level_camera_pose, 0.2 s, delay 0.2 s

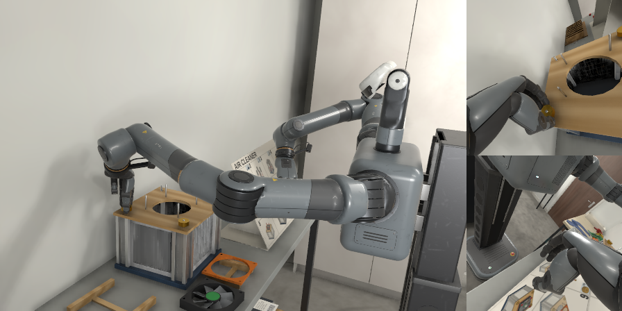R 219 562 1387, 0 100 0, -1 0 -100, 44, tips 17 16 123, 26 77 124, 6 77 124, -13 40 66. L -267 501 1127, 0 100 0, 17 0 -99, 26, tips 19 -25 124, 25 -67 124, 6 -68 125, -13 -42 57. Base. Camera 697, 2 29 96, 100 -6 0
R555640597500600500499500400044t500500500i500500500m500500500r500500500 L433625532500600500517500401026t500500500i500500500m500500500r500500500 B500500500

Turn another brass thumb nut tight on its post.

R555640597500600500499500400045t499500500r500500499 L434625532500600500579501438034t499504499i500495500m500496500r500500506
